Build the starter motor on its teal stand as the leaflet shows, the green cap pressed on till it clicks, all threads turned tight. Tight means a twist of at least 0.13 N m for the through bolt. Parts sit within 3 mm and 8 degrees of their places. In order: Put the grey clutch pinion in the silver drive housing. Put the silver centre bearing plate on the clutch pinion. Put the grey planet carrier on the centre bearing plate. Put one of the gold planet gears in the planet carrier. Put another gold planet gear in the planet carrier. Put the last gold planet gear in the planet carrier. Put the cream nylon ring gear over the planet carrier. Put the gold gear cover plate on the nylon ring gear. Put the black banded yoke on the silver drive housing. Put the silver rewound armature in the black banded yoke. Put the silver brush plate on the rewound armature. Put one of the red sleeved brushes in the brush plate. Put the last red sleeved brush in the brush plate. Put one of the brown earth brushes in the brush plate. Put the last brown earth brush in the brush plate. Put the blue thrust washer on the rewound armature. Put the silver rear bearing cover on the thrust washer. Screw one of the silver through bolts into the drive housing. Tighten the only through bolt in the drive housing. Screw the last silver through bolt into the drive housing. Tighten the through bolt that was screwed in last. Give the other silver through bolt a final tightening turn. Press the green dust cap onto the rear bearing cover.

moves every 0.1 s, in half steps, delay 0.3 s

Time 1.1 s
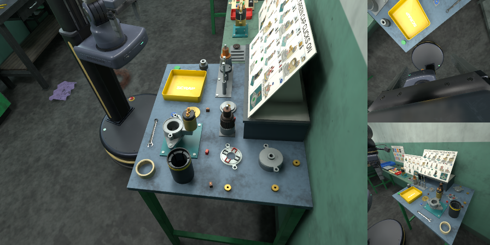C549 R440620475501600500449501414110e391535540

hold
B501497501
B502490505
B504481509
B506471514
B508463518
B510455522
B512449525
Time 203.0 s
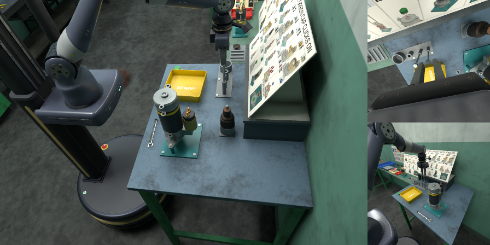C549 R524654452500600500481500402024e444564448

hold
R499498499500500500482
hold
R497500500
hold
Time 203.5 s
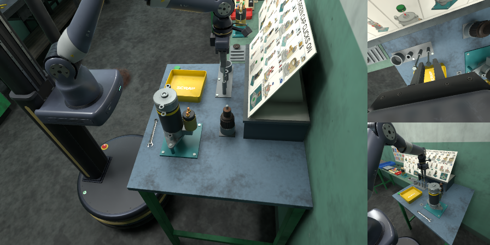C549 R524657453500600500481500402024e445565448

hold
R499500499500500500496
hold
hold
hold
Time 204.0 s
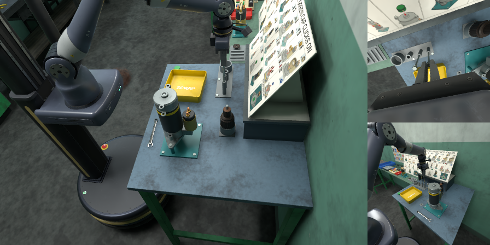C549 R524657453500600500481500402009e445565448

R497486500
R497472500
R499452499
R499438499
R497430497
R496430499
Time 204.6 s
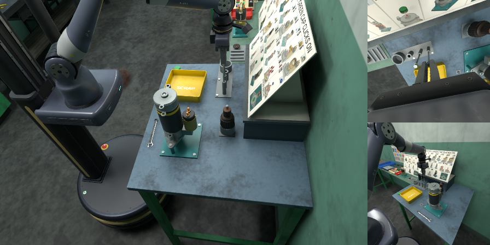C549 R524654453500600500481500402009e444565448

R499422499
R499412499
R497402500500502500500
R494398497
R486404489
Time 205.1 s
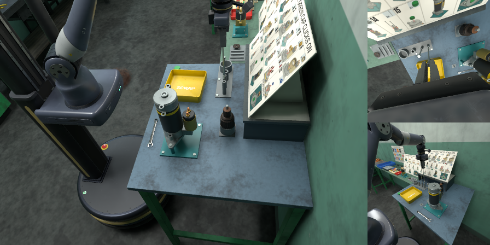C549 R524635453500600500482500402009e440560448

R473416477
R450436457
R429454441
R419460434
R419462434
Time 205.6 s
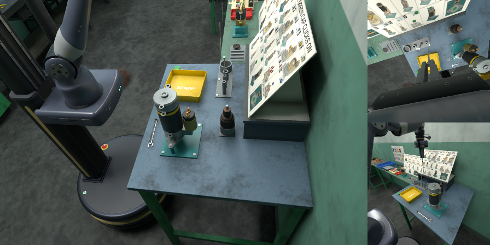C549 R520608449500600500481500402009e436556447

R421464432
R422464434
R422464434
R421466435
R421470435
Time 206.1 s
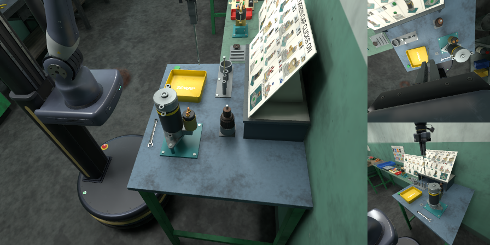C549 R499598431500600500481500402009e416544441

R425476437
R439494448
R457512464
R477522481
R489524492
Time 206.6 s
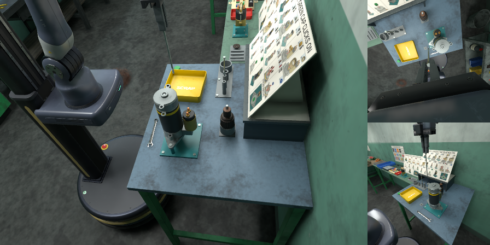C549 R478590413501600500481500402009e399538439

R497516497
hold
hold
hold
hold
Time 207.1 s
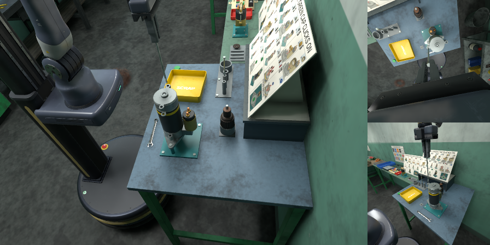C549 R474595410500600500481500402009e394537439

hold
R499500501
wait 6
R500500500
R501504501
R501508501
R500508500
R499508499
R499508499
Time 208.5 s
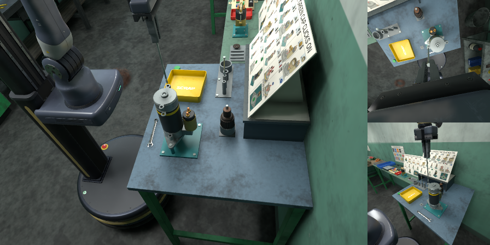C549 R474596410500600500481500402009e394537439

R499508499
R499508499
R500508500
R499506501
R497504500
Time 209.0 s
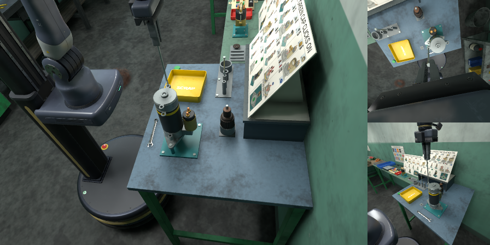C549 R475598410500600500481500402009e395537439

R499502499
hold
hold
hold
R497508500
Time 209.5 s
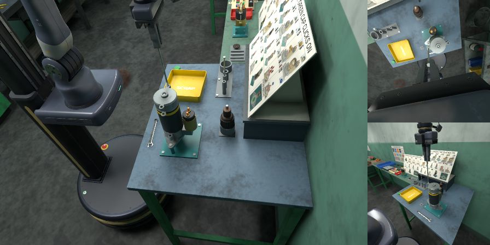C549 R475600410500600500481500402009e395537439

R497520500
R500534500
R500542500
R499552499
R497560500
R497568500
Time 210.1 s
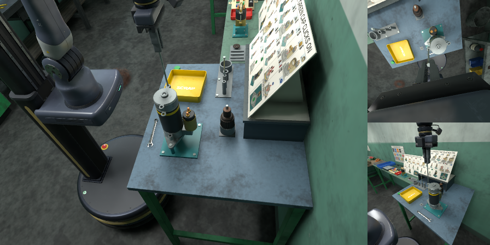C549 R475604410500600500481500402009e395537439

R499572499500498500500
R499570499
R497566500
R499550501
R500528500
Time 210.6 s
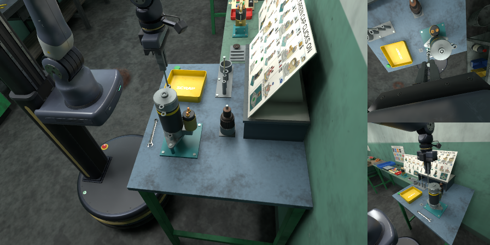C549 R475622410500600500481500402009e398538438

R499512499
hold
hold
hold
hold
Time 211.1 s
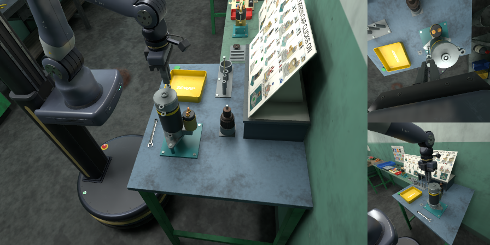C549 R475633410500600500481500402009e402539436

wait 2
R500502500
R500506500
R500508500
R499508499
R499508499
R499508499
R500506500
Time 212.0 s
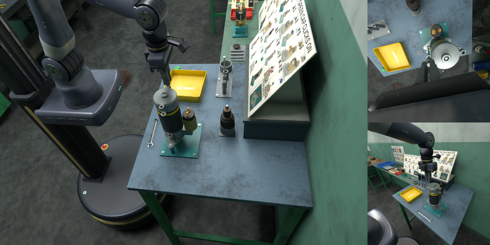C549 R475635410500600500481500402009e403539436

R500498500
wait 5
R500500500
R500502500501508499500
R500502500501544499500
R500502500500582500500
